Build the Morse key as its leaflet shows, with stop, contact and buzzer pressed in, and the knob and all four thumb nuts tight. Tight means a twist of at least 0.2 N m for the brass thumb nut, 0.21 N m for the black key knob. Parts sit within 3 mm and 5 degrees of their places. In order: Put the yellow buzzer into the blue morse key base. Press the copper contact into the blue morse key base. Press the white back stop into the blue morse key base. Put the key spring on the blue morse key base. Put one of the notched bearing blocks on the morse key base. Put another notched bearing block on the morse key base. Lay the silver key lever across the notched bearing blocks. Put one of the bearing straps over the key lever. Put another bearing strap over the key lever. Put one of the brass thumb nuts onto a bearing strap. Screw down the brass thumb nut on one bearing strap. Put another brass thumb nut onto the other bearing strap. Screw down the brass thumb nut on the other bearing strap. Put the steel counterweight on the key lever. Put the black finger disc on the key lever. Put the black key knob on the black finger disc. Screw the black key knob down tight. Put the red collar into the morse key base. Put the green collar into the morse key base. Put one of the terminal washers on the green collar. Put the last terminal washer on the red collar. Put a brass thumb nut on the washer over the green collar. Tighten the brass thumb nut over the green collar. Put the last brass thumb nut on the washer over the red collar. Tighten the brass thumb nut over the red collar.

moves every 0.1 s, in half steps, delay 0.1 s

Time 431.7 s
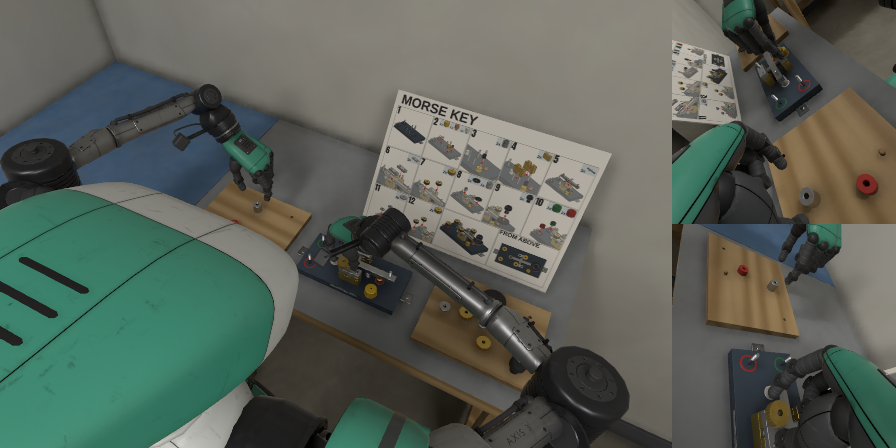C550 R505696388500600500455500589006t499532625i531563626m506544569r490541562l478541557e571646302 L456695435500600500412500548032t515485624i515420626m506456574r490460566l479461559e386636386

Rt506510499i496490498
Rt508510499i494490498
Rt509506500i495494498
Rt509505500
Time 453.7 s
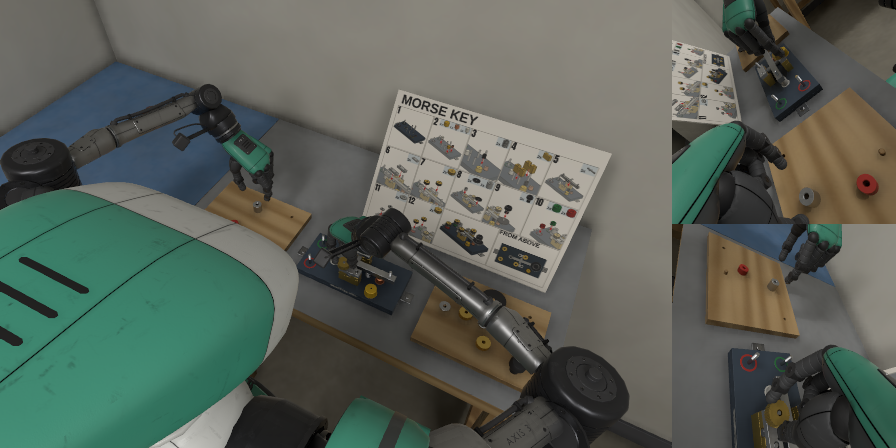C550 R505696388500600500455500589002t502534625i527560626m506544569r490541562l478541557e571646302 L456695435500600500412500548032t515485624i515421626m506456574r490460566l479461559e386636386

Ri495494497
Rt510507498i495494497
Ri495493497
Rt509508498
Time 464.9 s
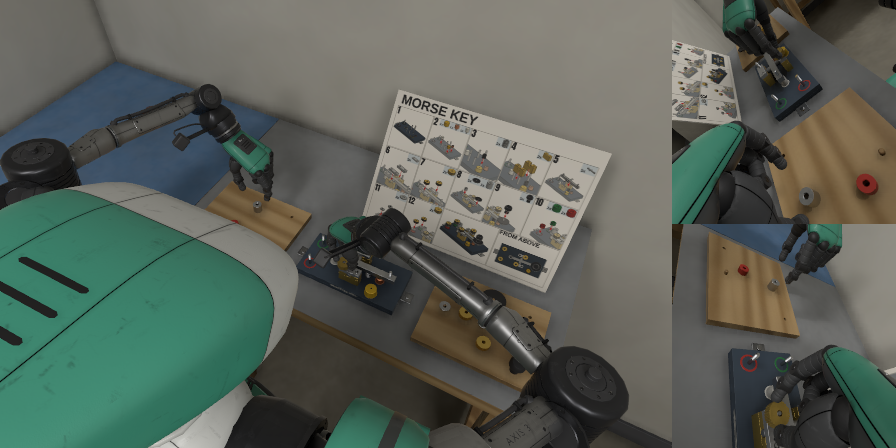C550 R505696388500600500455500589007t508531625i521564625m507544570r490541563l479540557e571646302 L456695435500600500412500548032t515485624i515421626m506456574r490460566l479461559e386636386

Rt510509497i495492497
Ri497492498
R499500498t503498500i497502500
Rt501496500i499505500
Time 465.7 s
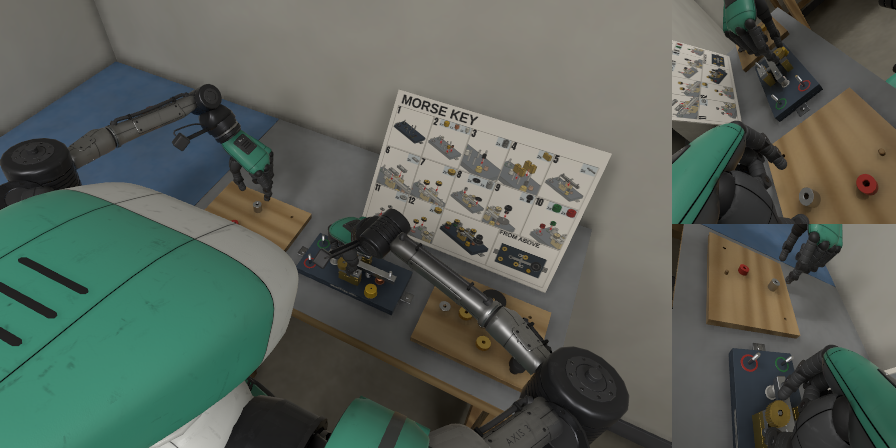C550 R505696388500600500455500589016t509526625i521570625m507544570r490541563l479540557e571646302 L456695435500600500412500548032t515485624i515421626m506456574r490460566l479461559e386636386

Rt488508500i512493500
Rt496509499i504493499
Rt504510499i498491498
Rt508511499i494490498
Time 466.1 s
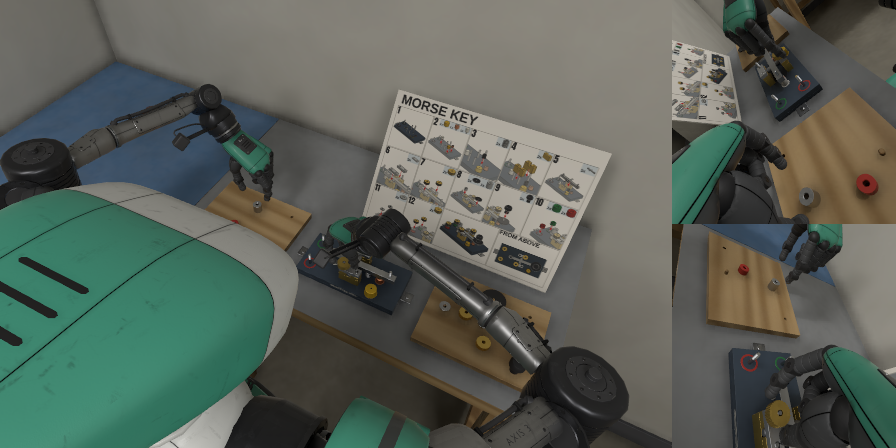C550 R505696388500600500455500589002t500535624i530560624m507544570r490541563l479540557e571646302 L456695435500600500412500548032t515485624i515421626m506456574r490460566l479461559e386636386

Rt509506500
Ri496495499
Rt509505499i495495498
Rt510506499i495496498
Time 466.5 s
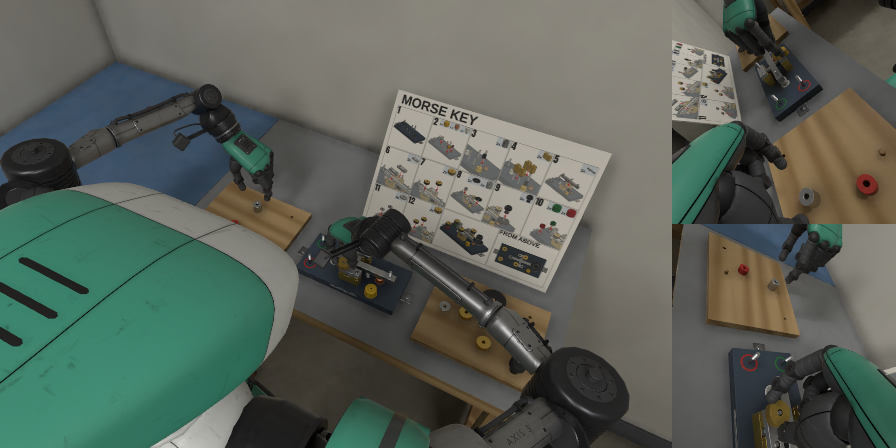C550 R505696388500600500455500589002t502534625i527560625m507544570r490541563l479540557e571646302 L456695435500600500412500548032t515485624i515421626m506456574r490460566l479461559e386636386

Rt511506498i495495497
Rt511507497i494495497
Rt511508497i494494497
Rt510509498i494493498
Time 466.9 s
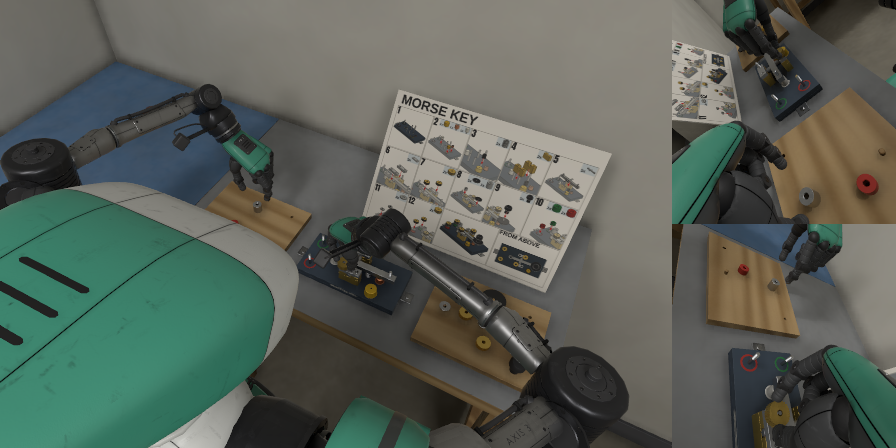C550 R505696388500600500455500589008t509531624i520564625m507544570r490541563l479540557e571646302 L456695435500600500412500548032t515485624i515420626m506456574r490460566l479461559e386636386

Rt509509498
Rt504499500i497501500
Rt502497500i499503500
Rt501495500i499505500
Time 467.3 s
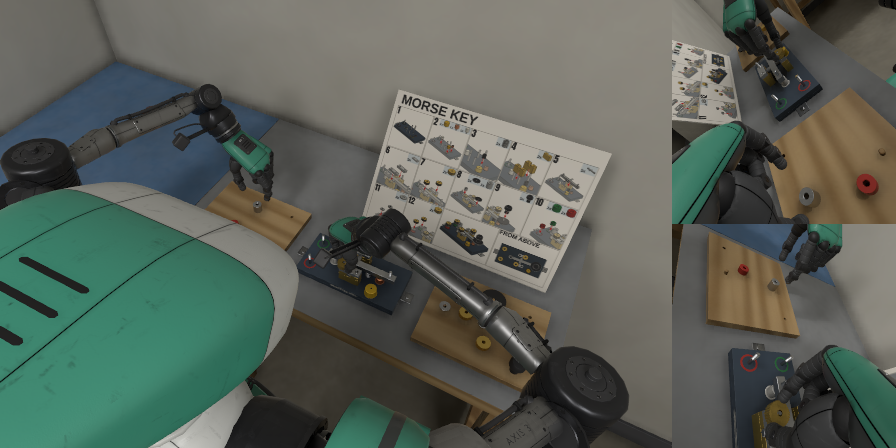C550 R505696388500600500455500589012t515529625i515567625m507544570r490541563l479540557e571646302 L456695435500600500412500548032t515485624i515421626m506456574r490460566l479461559e386636386

Rt497497500i502503500
Rt491499500i508500500
Rt486504500i513496500
Rt486507500i513493500
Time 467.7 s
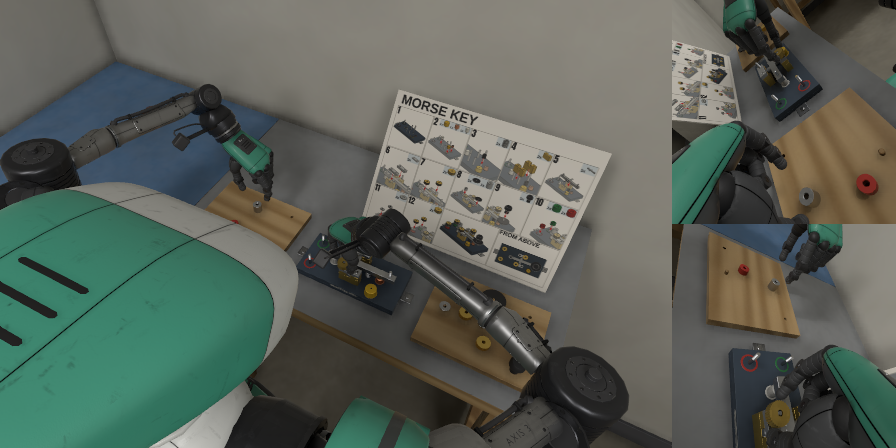C550 R505696388500600500455500589015t506527625i523569625m507544570r490541563l479540557e571646302 L456695435500600500412500548032t515485624i515421626m506456574r490460566l479461559e386636386

Rt493508499i508493499
Rt501509499i500492499
Rt507511499i495490498
Rt508510499i494490498
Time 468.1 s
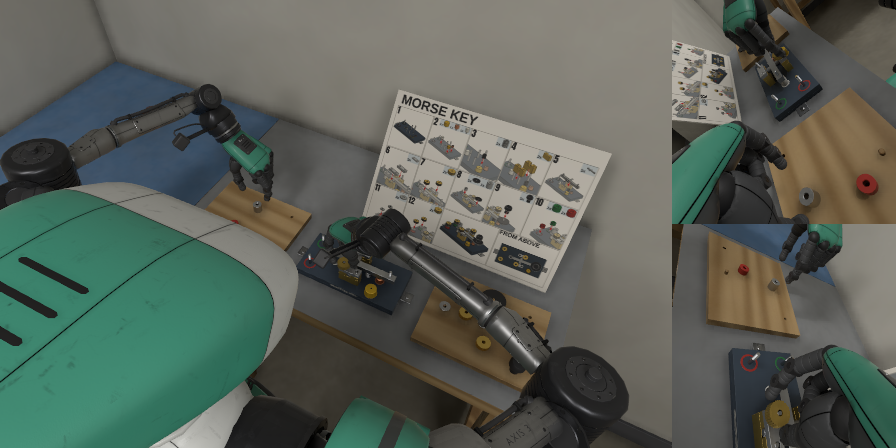C550 R505696388500600500455500589001t500535624i529559624m507544570r490541563l479540557e571646302 L456695435500600500412500548032t515485624i515421626m506456574r490460566l479461559e386636386

Rt508506500i496494499
Rt509506499i496495498
Rt510506499i496495498
Rt511506498i495496497
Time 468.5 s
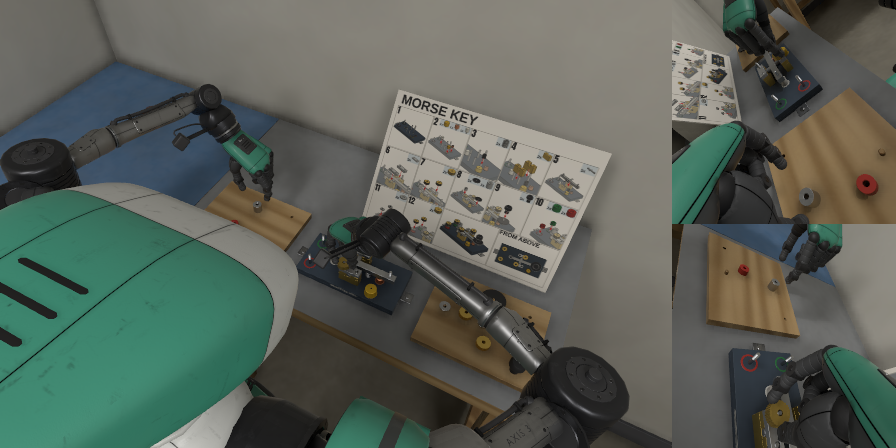C550 R505696388500600500455500589003t503534625i526560625m507544570r490541563l479540557e571646302 L456695435500600500412500548032t515485624i515421626m506456574r490460566l479461559e386636386

Rt511507498i494495497
Rt511508497i494494497
Rt510509497i494493497
Rt509509497i495492498
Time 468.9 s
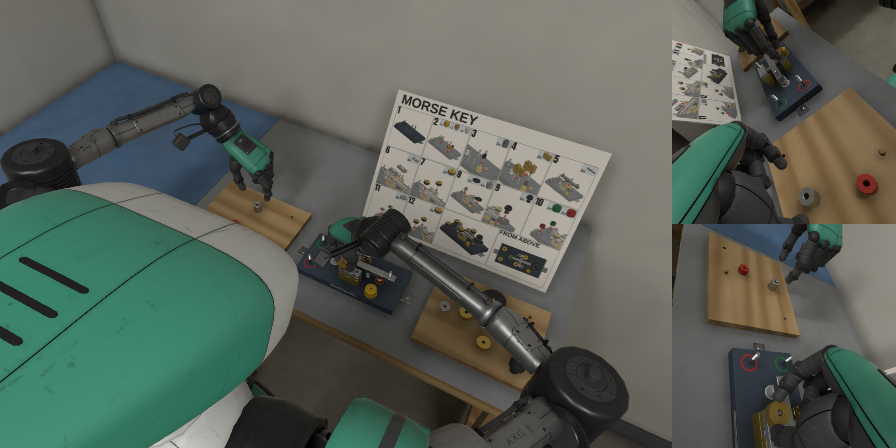C550 R505696388500600500455500589009t511531624i519565625m507544570r490541563l479540557e571646302 L456695435500600500412500548032t515485624i515421626m506456574r490460566l479461559e386636386

hold
Rt502498500i498502500
Rt501495500i500505500
Rt499495500i501505500
